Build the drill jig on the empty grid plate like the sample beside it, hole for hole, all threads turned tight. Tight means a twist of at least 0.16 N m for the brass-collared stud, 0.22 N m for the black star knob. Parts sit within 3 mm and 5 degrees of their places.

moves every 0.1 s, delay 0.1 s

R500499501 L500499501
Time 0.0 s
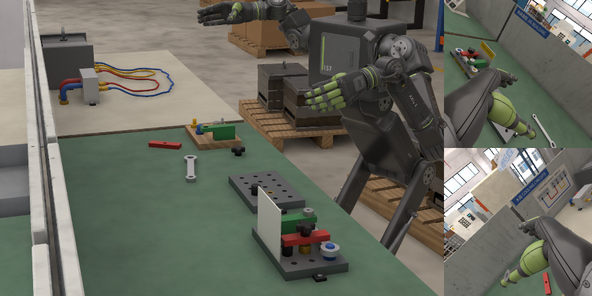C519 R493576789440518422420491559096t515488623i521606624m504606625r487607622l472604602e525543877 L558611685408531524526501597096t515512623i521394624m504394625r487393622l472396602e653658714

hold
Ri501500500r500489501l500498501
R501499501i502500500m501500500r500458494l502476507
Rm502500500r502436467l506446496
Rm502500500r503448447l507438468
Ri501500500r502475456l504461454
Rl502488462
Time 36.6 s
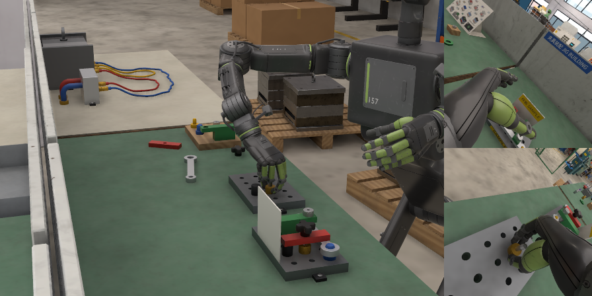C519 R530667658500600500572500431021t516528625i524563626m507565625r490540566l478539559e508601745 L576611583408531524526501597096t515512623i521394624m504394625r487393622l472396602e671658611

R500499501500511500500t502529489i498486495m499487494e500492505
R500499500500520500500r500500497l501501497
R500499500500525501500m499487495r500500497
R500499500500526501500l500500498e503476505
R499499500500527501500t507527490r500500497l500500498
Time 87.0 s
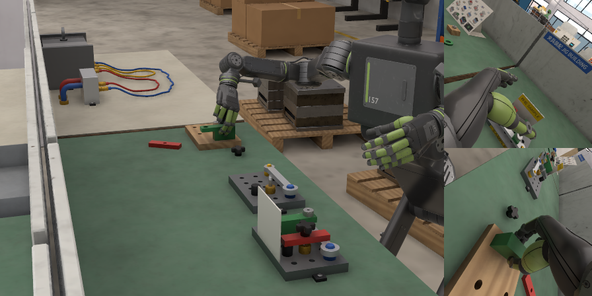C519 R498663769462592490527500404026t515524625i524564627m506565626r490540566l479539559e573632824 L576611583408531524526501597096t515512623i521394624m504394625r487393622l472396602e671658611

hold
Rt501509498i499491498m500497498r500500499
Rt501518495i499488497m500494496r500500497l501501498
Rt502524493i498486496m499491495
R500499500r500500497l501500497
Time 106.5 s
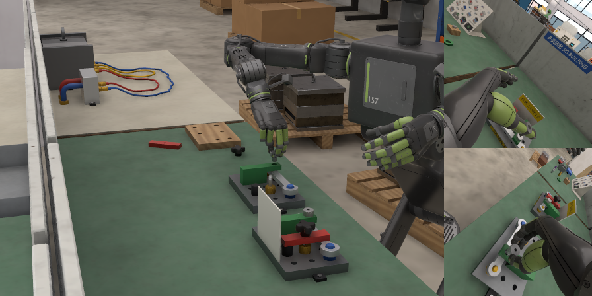C519 R534651680500600500544500410016t515528624i524560625m505558625r490543556l478542551e512602775 L576611583408531524526501597096t515512623i521394624m504394625r487393622l472396602e671658611

hold
R500499501
hold
R501500500
R501502498
R500504498
R500504499
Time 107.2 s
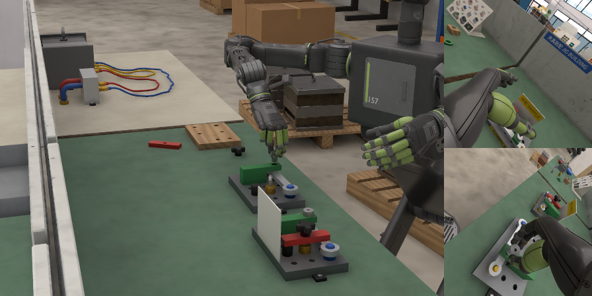C519 R534652680500600500544500410016t515528624i524560625m505558625r490543556l478542551e512603775 L576611583408531524526501597096t515512623i521394624m504394625r487393622l472396602e671658611

R501504501
R501504501
R501503501
hold
hold
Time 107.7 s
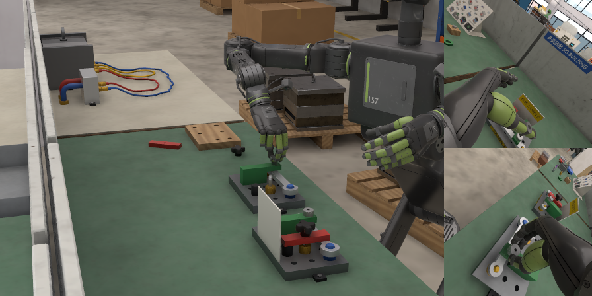C519 R534654680500600500544500410016t515528624i524560625m505558625r490543556l478542551e512604775 L576611583408531524526501597096t515512623i521394624m504394625r487393622l472396602e671658611

hold
R501501501
R501504501
R500504501
R500503501
hold
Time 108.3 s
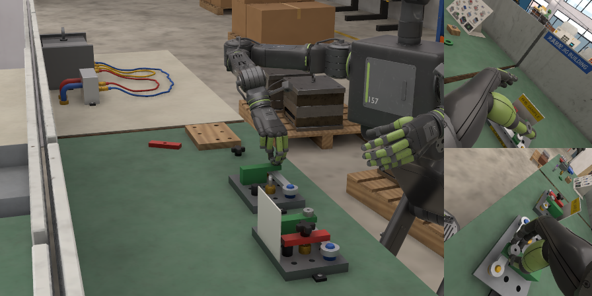C519 R534656680500600500544500410016t515528624i524560625m505558625r490543556l478542551e512605775 L576611583408531524526501597096t515512623i521394624m504394625r487393622l472396602e671658611

R501500500
hold
hold
Rt499508498i500498499m500494497
R501497501t500503499i500499500m500498499
R501491501t500499500i500501500m500501500
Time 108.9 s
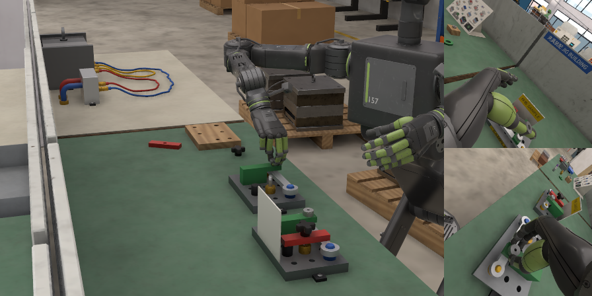C519 R534657680500600500544500410017t514528624i524560625m505559625r490543556l478542551e512605775 L576611583408531524526501597096t515512623i521394624m504394625r487393622l472396602e671658611

R500485502t500497500i500503500m500503500
R494481509498501502500t500495500i500505500m500505500
R486479519495503505500t500484500i500518500m500520500r500498503l500498504
R475482533490508510500t501486500i500519500m500521500r500499503l500499503
R467488545487512514500t501490500m501516500r500498506l501498506
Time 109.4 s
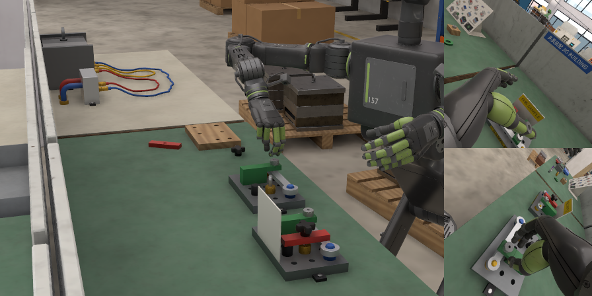C519 R531649683496600496542498409031t514521624i524567626m505566626r490543557l478541551e514603781 L576611583408531524526501597096t515512623i521394624m504394625r487393622l472396602e671658611

R462493550489514515500m501506500l501500503
R460496551493515513500i500501500l500500503
R458499549497516509500r500500502l500500502
R458501548500515504500r500500502
R458503548501515502500t500501500r500500502e528504521 Le499500500
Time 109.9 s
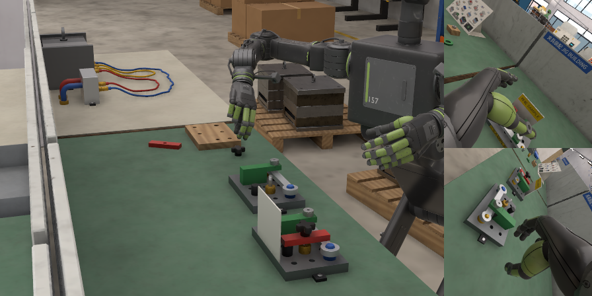C519 R506646710470594485516489402056t515511624i524582625m506582626r490541563l478540558e538604813 L576611583408531524526501597096t515512623i521394624m504394625r487393622l472396602e671658611

R458504548501515502500r500500502l500500501
R458505548502514501500
R458507548502513497500
R457509548502512493500r500499501l501500501
R455510547502511488500
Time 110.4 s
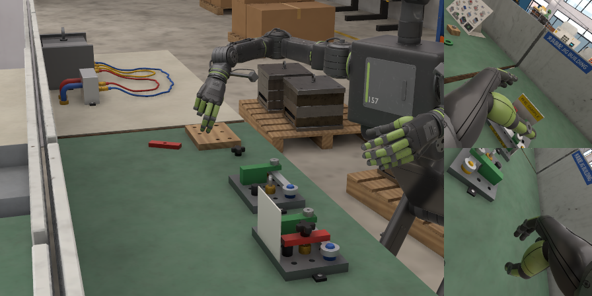C519 R482649735469595495490491401055t515512624i524581625m506582626r490541565l478540559e545605818 L576611583408531524526501597096t515512623i521394624m504394625r487393622l472396602e671658611

R455512547502510484500
R456513546501509483500
R460515543501507485500
R465515538500505489500
R474513530500503494500
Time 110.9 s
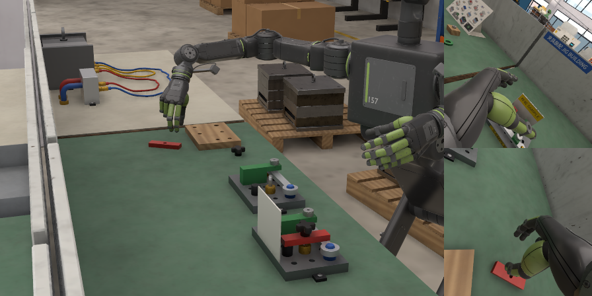C519 R459657759496600500474499403055t515512624i524581625m506582626r490540566l479540560e532605808 L575611583408531524526501597096t515512623i521394624m504394625r487393622l472396602e671658611

R483511521
R492505511
hold
hold
R501498500
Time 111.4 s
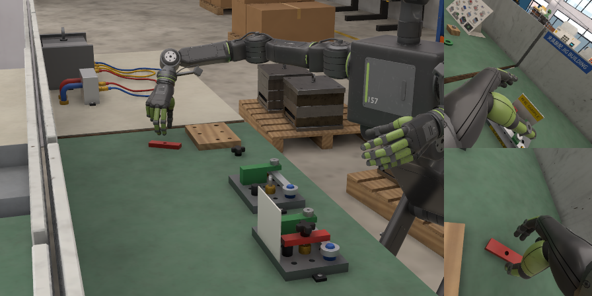C519 R453661766500600500473500404055t515512624i524581625m506582626r490540566l479540560e529605804 L575611583408531524526501597096t515512623i521394624m504394625r487393622l472396602e671658611

hold
hold
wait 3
R500507499t500505500i500495500m500495500
R499516499
R499519499t500505500i500495500m500495500
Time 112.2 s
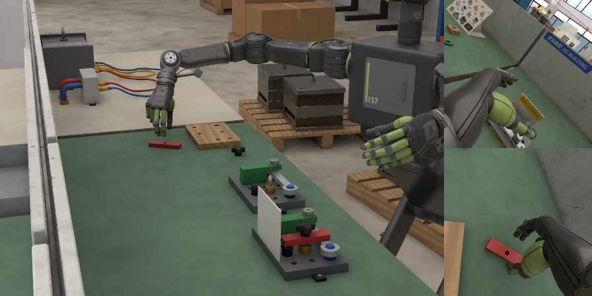C519 R452665766500600500472500404048t515515624i524578625m506578626r490540566l479540560e528606804 L576611583408531524526501597096t515512623i521394624m504394625r487393622l472396602e671658611

R499517499t500504500i500495500m500494500
R500515500t500504500i500495500m500494500
R501512500500500500500t500504500i500495500m500494500
R502508499t500504500i500495500m500494500
R501505499t499504500i500495500m500494500
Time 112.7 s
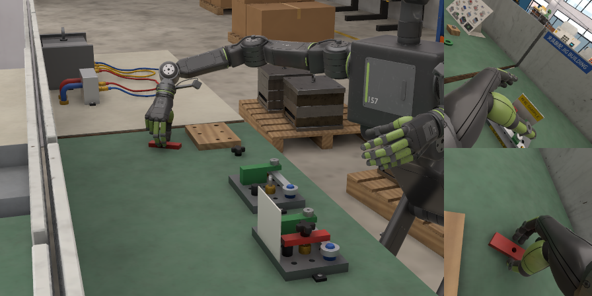C519 R452673766500600500472500404035t516521624i524571625m506570626r490540566l479540560e526607802 L576611583408531524526501597096t515512623i521394624m504394625r487393622l472396602e671658611

R501502500t499504500i500495500m500494500
Rt500504500i500495500m500494500
Rt500505500i500495500m500494500
Rt500502500i500495500m500499499
Rt500503499i499498499m500497498
Rt501509498i499496499m500494498r500501498l500500499
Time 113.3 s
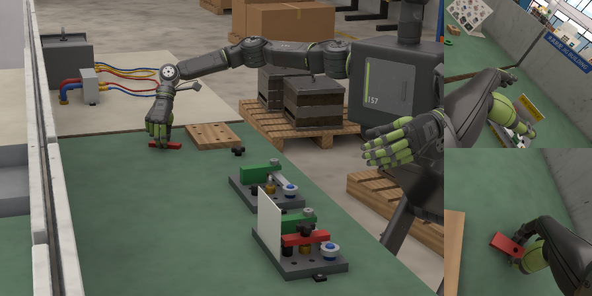C519 R451674766500600500473500404025t515524624i524565626m507565626r490540566l479540559e526608801 L575611583408531524526501597096t515512623i521394624m504394625r487393622l472396602e671658611

Rt501515496i499494498m499491497r500500497l500500497
Rt501516496i499492498m499491497
R501494500t501516496i499492497m499490496r500500497
R501489500r500500497l501501498
R501481499i499492498r500500497l501501498
R502478499r500500497l501501498
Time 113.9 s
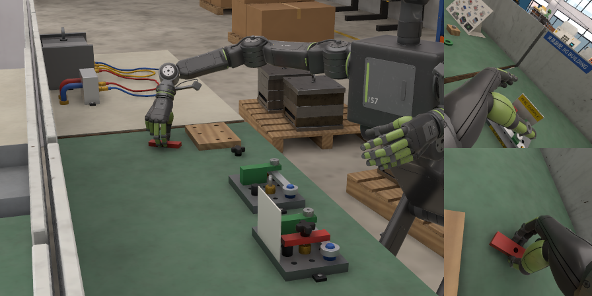C519 R451671766500600500472500404023t515525624i524564625m506563626r490540562l479540556e527607802 L575611583408531524526501597096t515512623i521394624m504394625r487393622l472396602e671658611

R502483499r500500497l500500498
hold
Rr500501497l500500498
hold
R502496499
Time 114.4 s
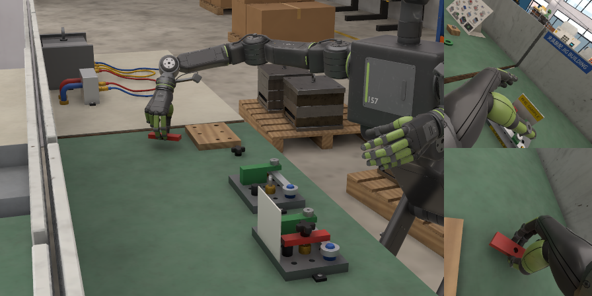C519 R451667766500600500472500404023t515525624i524564626m506563626r491540558l479541553e527606803 L575611583408531524526501597096t515512623i521394624m504394625r487393622l472396602e671658611

R505490495500499501500t501517496r499501499l500501499
R509482490500499503500
R516477479501497509500
R524476469502495516500r500502499l500500499
R532476460501493520500
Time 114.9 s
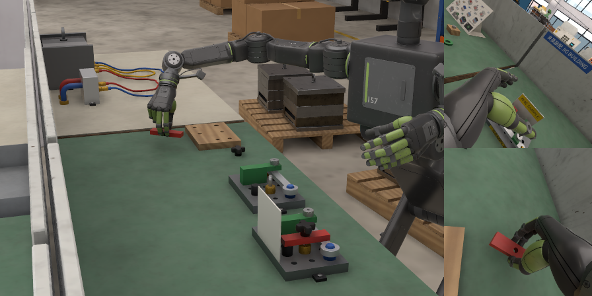C519 R456660760491600501476499403023t515526624i524564626m506563626r490542556l478542552e535604810 L575611583408531524526501597096t515512623i521394624m504394625r487393622l472396602e671658611

R537477453499491520500
R538480449498490516500
R538482448498490511500
R537485449498490505500
R536486449498489500500
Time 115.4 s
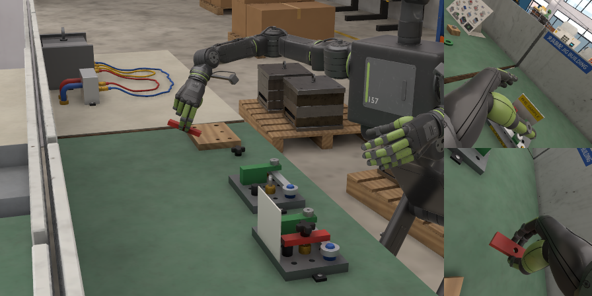C519 R474650735463593495493492401023t515525624i524564626m506563626r490543556l478542551e542603816 L576611583408531524526501597096t515512623i521394624m504394625r487393622l472396602e671658611

R535487448498489498500
R536489448498490498500
R536491449498491497500
R536492449498491496500
R535494448499491494500
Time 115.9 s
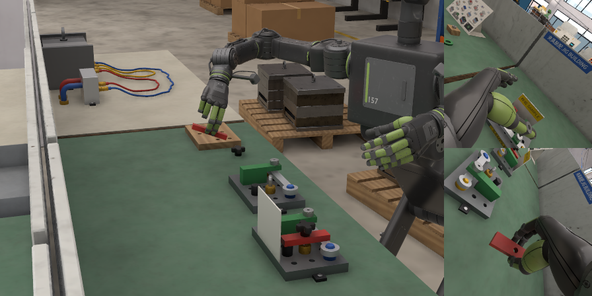C519 R494645708468594486511489401023t515525624i524564626m506563626r490543556l478542551e531604807 L576611583408531524526501597096t515512623i521394624m504394625r487393622l472396602e671658611

R535496447501491491500e466501461 Le500500500
R534498447504492489500e464498453
R534499447506492488500e465498446
R534505448508494488500e469500440
R534508448509495488500e473500436
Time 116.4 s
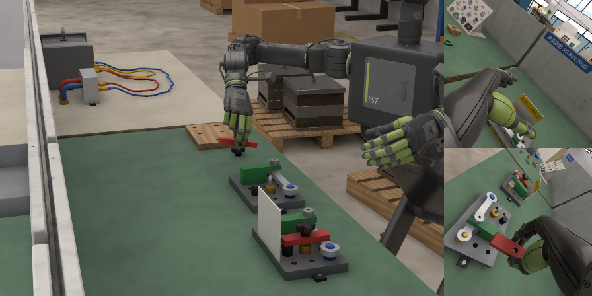C519 R514645680488599489524492403023t515526624i524564626m506563626r490543556l478542551e513605780 L575611583408531524526501597096t515512623i521394624m504394625r487393622l472396602e671658611

R532511453508496491500e481500440
R528513459506498495500
R521512470502499498500
R516510480
R508505491
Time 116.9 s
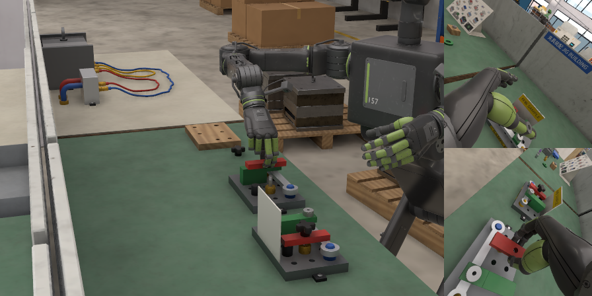C519 R528652660500600501528501404023t515526624i524564626m506564626r490543556l478542551e508606757 L576611583408531524526501597096t515512623i521394624m504394625r487393622l472396602e671658611

R503501498
hold
hold
R500498501500500500500
hold
R500499501m500492497
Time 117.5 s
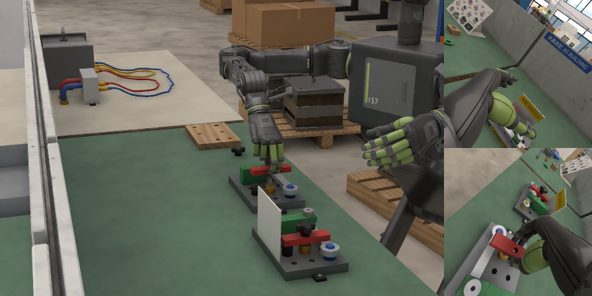C519 R530654658500600500528500404023t515526624i524564626m506564626r490543556l478542551e508607754 L576611583408531524526501597096t515512623i521394624m504394625r487393622l472396602e671658611

R500502501
R500504501
R501504501
R501503501
R501504501
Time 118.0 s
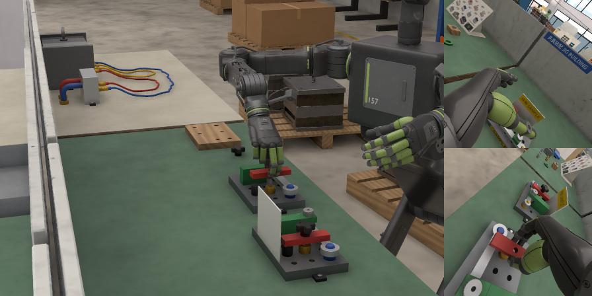C519 R530656658500600500528500404023t515526624i524564626m507564626r490543556l478542551e508608754 L576611583408531524526501597096t515512623i521394624m504394625r487393622l472396602e671658611

R500503501
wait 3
R501498501
hold
hold
R501498502
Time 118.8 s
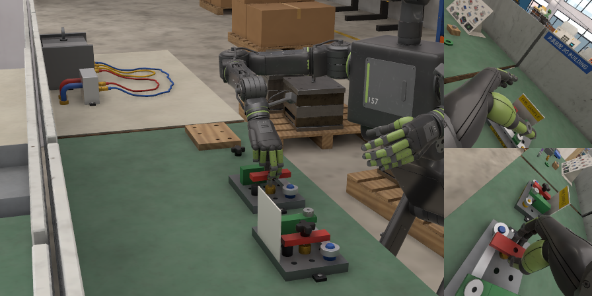C519 R530657658500600500528500404023t515526624i524564626m507564626r490543556l478542551e508608754 L576611583408531524526501597096t515512623i521394624m504394625r487393622l472396602e671658611

hold
hold
hold
R501502501
R501507501
R501508501
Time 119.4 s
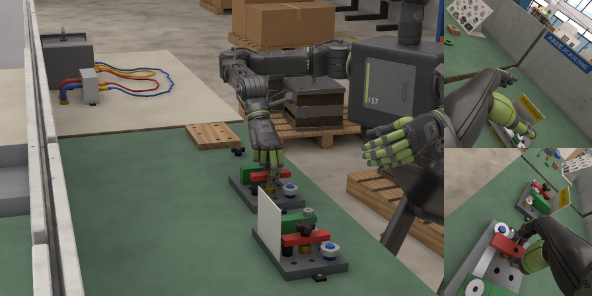C519 R530658658500600500528500404023t515526624i524564626m507564626r490543556l478542551e508609755 L576611583408531524526501597096t515512623i521394624m504394625r487393622l472396602e671658611

R500507501
hold
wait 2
R501499501t501508498i499496498m500496498
R501497501t500499500i500499500m500499500
R501491501t500498500i500502500m500502500
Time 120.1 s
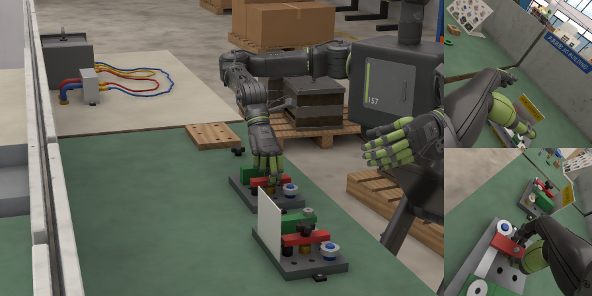C519 R530661658500600500528500404023t515526624i524564626m507564626r490543556l478542551e508610755 L576611583408531524526501597096t515512623i521394624m504394625r487393622l472396602e671658611

R500485502t500496500i500504500m500504500
R499479511497498503500t500491500i500512500m500512499r500499502l500499501
R498477523492495506500t500485500i500518500m500519499r500496503l501497503
R495480541487491512500t500489500m500515500r500499505l501498505e511494556
R493485556485487517500m500508500r500499504e521495574
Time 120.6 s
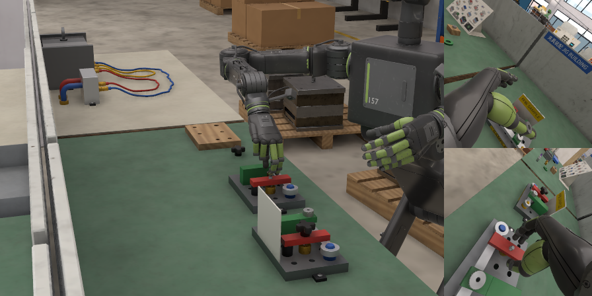C519 R529652664494599492533494406051t515513625i524579626m507579625r490541558l478539553e510607768 L576611583408531524526501597096t515512623i521394624m504394625r487393622l472396602e671658611

R492490563490484516500i500502500r500501505
R492494565499483513500r500499505l500501503
R490498564506484509500l500500503
R490501564509484507500r500500502
R490503563512485503500r500500501
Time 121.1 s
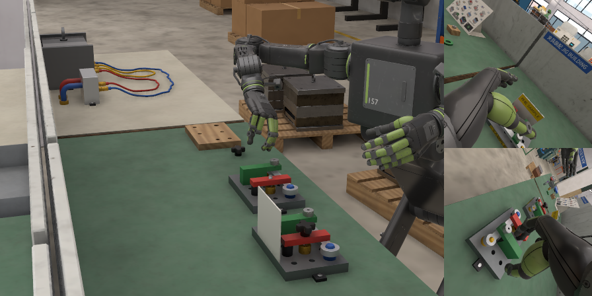C519 R522649697475594479559498420059t515510625i524583626m507584626r490540565l478539558e526605801 L576611583408531524526501597096t515512623i521394624m504394625r487393622l472396602e670658610

R489505564514485498500l500500501
R487508563514487491500
R487510562514488485500
R488513558511491483500
R489514550507494485500
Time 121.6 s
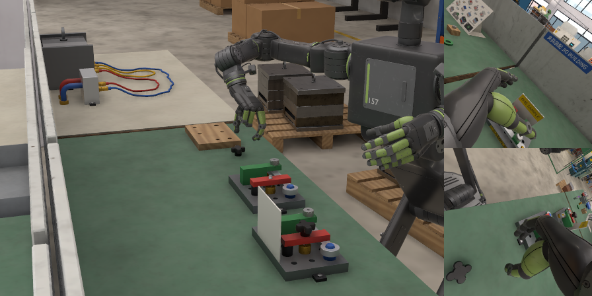C519 R515653730488599495578506438059t515510625i524583626m507584626r490540566l478539559e535605810 L576611583408531524526501597096t515512623i521394624m504394625r487393622l472396602e670658610

R492513539504496491500
R496511527502498496500
R499506514
R500501504
hold
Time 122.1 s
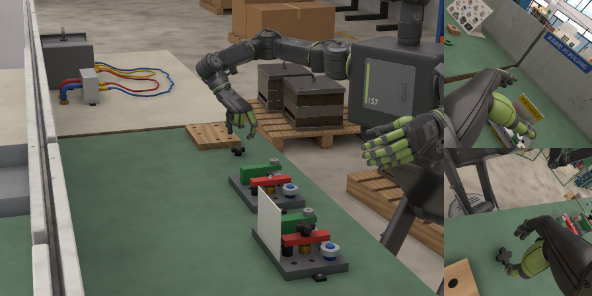C519 R512659746500600500581500441059t515510625i524583626m507584626r490540566l478539559e537604813 L576611583408531524526501597096t515512623i521394624m504394625r487393622l472396602e670658610

hold
hold
hold
R501499499
hold
R500499499
